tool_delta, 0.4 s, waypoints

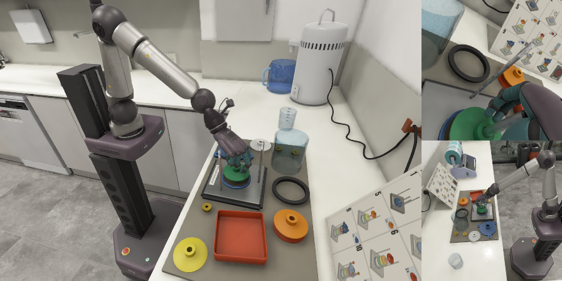R 64 473 529, 2 100 -2, 76 -2 -65, 40, tips 15 19 125, 24 74 125, 7 74 125, -10 40 66, -21 40 59. Base. Camera 567, -3 57 82, 100 5 0

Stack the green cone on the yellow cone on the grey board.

R500500509500500500501t500500500i500500500l500500500 B500500500
